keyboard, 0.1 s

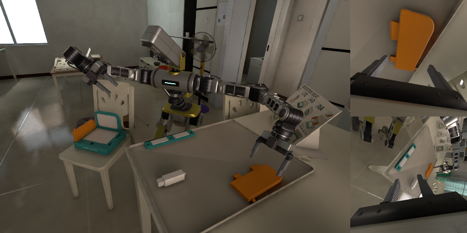R -298 274 821, 71 70 -1, 70 -71 1, 46. L 367 486 548, -29 94 -18, 51 -1 -86, 106. Base. Camera 1335, 1 46 89, 100 -2 0

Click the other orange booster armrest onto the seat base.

L> f6
